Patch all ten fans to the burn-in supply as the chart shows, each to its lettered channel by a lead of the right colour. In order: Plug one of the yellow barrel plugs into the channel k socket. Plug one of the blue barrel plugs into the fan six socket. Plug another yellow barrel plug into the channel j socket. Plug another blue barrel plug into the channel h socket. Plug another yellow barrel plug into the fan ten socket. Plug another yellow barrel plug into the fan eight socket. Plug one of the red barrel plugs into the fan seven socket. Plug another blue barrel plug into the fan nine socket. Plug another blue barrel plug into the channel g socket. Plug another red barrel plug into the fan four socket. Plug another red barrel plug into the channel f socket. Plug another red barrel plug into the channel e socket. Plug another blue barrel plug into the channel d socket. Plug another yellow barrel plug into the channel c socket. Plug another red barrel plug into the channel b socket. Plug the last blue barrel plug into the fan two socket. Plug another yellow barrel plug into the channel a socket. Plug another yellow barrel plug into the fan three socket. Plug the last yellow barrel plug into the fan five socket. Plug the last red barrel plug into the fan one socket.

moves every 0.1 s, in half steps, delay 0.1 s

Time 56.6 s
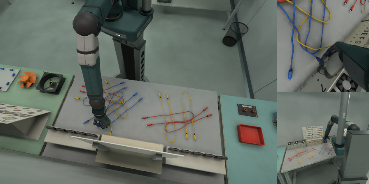C564 R436724300437572471577556469002t517533608i518554610m507545562e451594367

R464506518461554476500t499509494i503486490
R467510519460552474500t500511494i503485489
R468510518463546475500t501512493i504483488
R473510517469536478500t501514492i504482487
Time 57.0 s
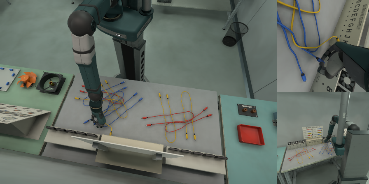C564 R428726305440576476562525426001t516533607i519554610m507545563e444595368

R476510515475530481500t502515491i504481486
R483510510481522487500t501514492i504482487
R487510506486514490500t501509495i503486490m500500499
R491512504491508494500t501507496i503488492
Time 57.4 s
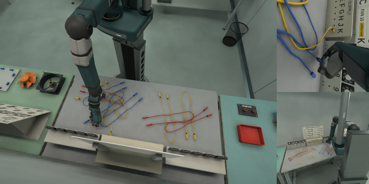C564 R424728307445579474548505412001t515533608i518554610m507545563e442597368

R497512502496504498500
R498508501
hold
hold
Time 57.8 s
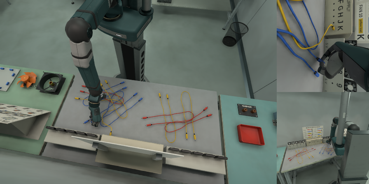C564 R423730308446580473544500410002t515533608i518554610m507545562e441600368

hold
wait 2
Rt501505497i502490493m500500501
R500504500t501504497i502491494
R500520500i502492494
